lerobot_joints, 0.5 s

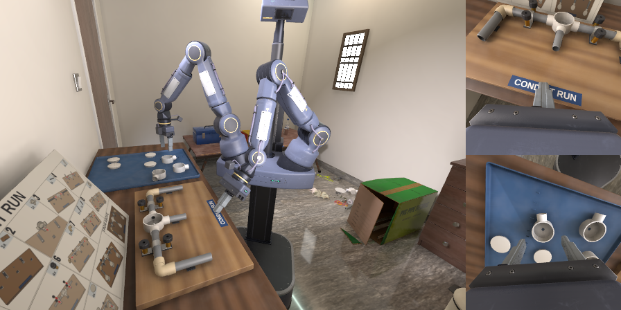R joints 54 4 -37 117 5 40 -62, 60 -536 92, 0 1 -100, 53 85 1, 73. L joints -63 64 -33 114 -26 -25 34, 443 -130 35, 51 -47 -72, -67 -74 1, 0. Torso joints 533. Base. Camera 1032 40 478, -91 -19 -36, -22 97 4
{"right_j1.pos": 54.3, "right_j2.pos": 3.9, "right_j3.pos": -37.3, "right_j4.pos": 116.7, "right_j5.pos": 4.6, "right_j6.pos": 40.4, "right_j7.pos": -62.0, "right_grip.pos": 67, "left_j1.pos": -63.4, "left_j2.pos": 63.6, "left_j3.pos": -32.5, "left_j4.pos": 114.0, "left_j5.pos": -26.0, "left_j6.pos": -25.5, "left_j7.pos": 34.0, "left_grip.pos": 0, "t1.pos": 532.8, "forward.pos": 0.0, "left.pos": 0.0, "turn_left.pos": 0.0}

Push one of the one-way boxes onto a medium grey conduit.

{"right_j1.pos": 56.3, "right_j2.pos": 9.0, "right_j3.pos": -36.9, "right_j4.pos": 117.9, "right_j5.pos": 10.4, "right_j6.pos": 35.2, "right_j7.pos": -66.8, "right_grip.pos": 67, "left_j1.pos": -62.2, "left_j2.pos": 64.6, "left_j3.pos": -31.3, "left_j4.pos": 113.8, "left_j5.pos": -27.2, "left_j6.pos": -23.1, "left_j7.pos": 34.5, "left_grip.pos": 0, "t1.pos": 531.5, "forward.pos": -0.1, "left.pos": 0.0, "turn_left.pos": 0.0}
